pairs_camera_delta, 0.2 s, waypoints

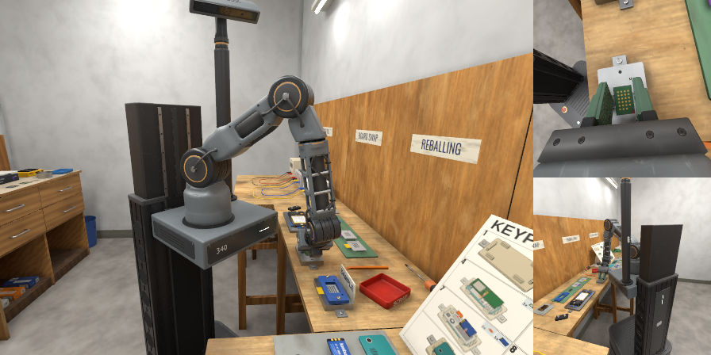R 138 225 823, -6 50 87, 100 -1 7, 31. Base. Camera 434, 1 -98 -22

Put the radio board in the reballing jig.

position x=-1 y=-5 z=-1 rotation rx=-0.1 ry=+0.0 rz=-0.1 grip=+1 | base forward=+0 left=+0 turn_left=+0.0
